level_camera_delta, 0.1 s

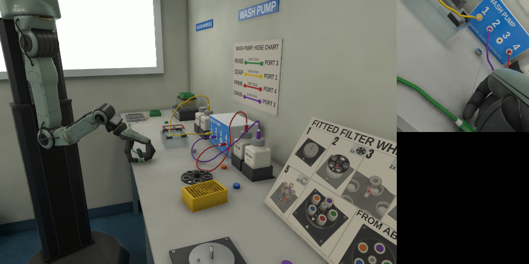R -254 459 1085, 9 99 -14, 95 -4 32, 11, tips 22 35 128, 23 77 130, 8 53 89, -13 48 79. Base. Camera 458, 0 29 96, 100 1 0

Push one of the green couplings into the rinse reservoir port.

R500502500500500500495t500504501i500496501m500500500r500500500
